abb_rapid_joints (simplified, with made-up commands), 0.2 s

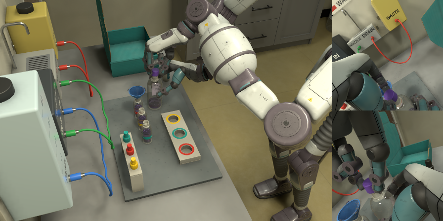R joints 47 32 -67 116 -26 -107 158, 648 -121 100, 83 9 -55, 12 -99 2, 46, tips 22 23 153, 30 90 155, 6 90 155. L joints 66 17 -66 113 8 -98 67, 649 -112 183, 18 2 -98, -98 2 -18, 7, tips 23 -40 153, 23 -80 155, 9 -56 79. Torso joints 517. Base. Camera 890 853 901, -20 -71 -67, -96 29 -2
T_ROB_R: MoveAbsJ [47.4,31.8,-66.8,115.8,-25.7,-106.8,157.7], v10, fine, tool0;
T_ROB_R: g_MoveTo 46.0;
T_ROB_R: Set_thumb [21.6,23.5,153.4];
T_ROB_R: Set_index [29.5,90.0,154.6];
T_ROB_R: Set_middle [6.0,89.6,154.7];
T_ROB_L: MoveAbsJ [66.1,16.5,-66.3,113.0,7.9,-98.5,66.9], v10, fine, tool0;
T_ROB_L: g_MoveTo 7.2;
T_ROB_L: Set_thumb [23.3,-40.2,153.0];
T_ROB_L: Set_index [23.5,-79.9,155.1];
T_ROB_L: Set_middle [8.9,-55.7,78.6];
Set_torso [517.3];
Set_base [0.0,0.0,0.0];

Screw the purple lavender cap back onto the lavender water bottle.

T_ROB_R: g_MoveTo 31.0;
T_ROB_R: Set_thumb [24.5,57.7,144.4];
T_ROB_R: Set_index [29.1,68.1,148.8];
T_ROB_R: Set_middle [6.5,78.0,151.6];
T_ROB_L: MoveAbsJ [66.1,15.8,-64.8,111.6,11.3,-99.3,65.7], v30, fine, tool0;
T_ROB_L: g_MoveTo 0.0;
T_ROB_L: Set_thumb [24.2,-56.1,148.1];
T_ROB_L: Set_index [26.0,-63.3,150.2];
T_ROB_L: Set_middle [8.9,-55.7,77.8];
Set_base [-0.1,-0.1,0.0];
